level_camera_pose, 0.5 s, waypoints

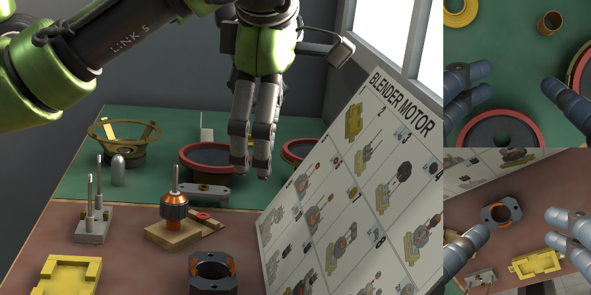R 56 220 585, 4 100 2, -27 3 -96, 48, tips 0 -33 146, 12 32 147, -12 32 147. L 98 311 1075, 24 94 24, 75 -2 -66, 42, tips 0 30 146, 12 -29 147, -12 -29 147. Base. Camera 437, 3 35 94, 100 -7 0
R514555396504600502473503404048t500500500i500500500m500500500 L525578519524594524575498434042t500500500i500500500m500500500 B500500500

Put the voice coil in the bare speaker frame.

R514555396504600502473503404009t500520495i500485497m500485497 L541583523510596527595499468042
